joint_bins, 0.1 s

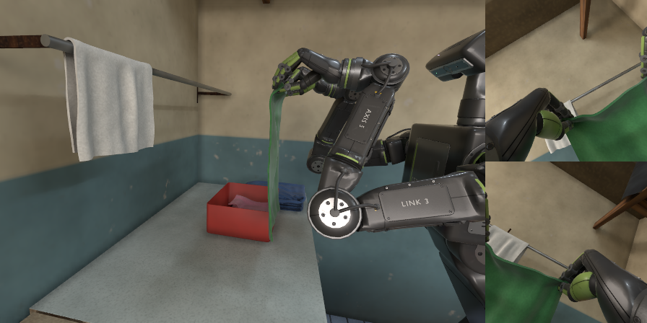R joints 70 13 -20 131 13 -99 33, 486 -109 552, 82 21 -53, 54 1 84, 0, tips 16 37 125, 21 49 125, 5 48 126, -13 47 122, -28 49 110. L joints 70 5 -22 131 2 -104 29, 479 89 549, 82 -17 -54, -55 -1 -84, 0, tips 15 -39 124, 22 -50 126, 5 -49 126, -13 -47 122, -27 -49 110. Torso joints 477. Base. Camera 415 694 487, 23 -95 -21, -97 -24 4

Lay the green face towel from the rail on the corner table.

130 126 125 120 127 132 127 0 128 128 128 128 128 128 128 128 128 128 128 128 128 128 128 130 136 128 122 136 134 132 0 128 128 128 128 128 128 128 128 128 128 128 128 128 128 128 127 128 128 128
